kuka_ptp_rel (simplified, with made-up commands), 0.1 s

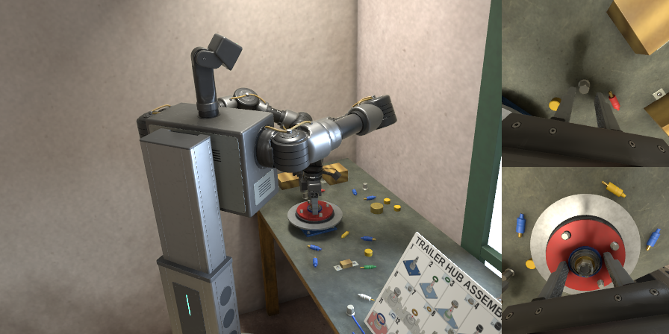R joints 93 25 -115 132 -70 -13 75, 366 -184 83, 0 0 -100, -87 -49 0, 62. L joints 91 -17 -122 59 -62 16 72, 542 -63 51, 0 -1 -100, 99 -14 0, 33. Torso joints 748. Base. Camera -995 -839 971, 75 51 -43, 52 -85 -9

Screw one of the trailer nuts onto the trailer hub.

R: PTP_REL {A1 1.90, A2 0.09, A3 -0.36, A4 1.08, A5 0.56, A6 1.20, A7 0.77}
L: PTP_REL {A1 -0.05, A2 0.10, A3 0.04, A4 0.22, A5 0.06, A6 -0.20, A7 0.10}
SET_torso({t1 1.0})
